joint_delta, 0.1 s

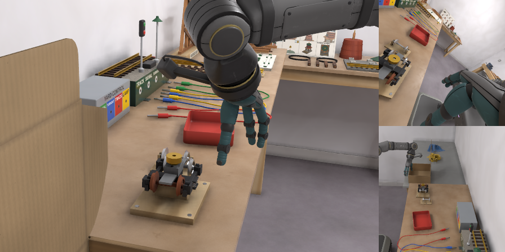R joints -39 38 -12 63 -16 108 139, 453 165 151, 0 0 -100, -38 -92 0, 81, tips 13 -10 103, 18 89 104, 3 90 105. Torso joints 496. Base. Camera 392 784 404, 20 -92 -34, -97 -23 5

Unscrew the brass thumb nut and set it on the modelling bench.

R502500500500500499498500 B507495500
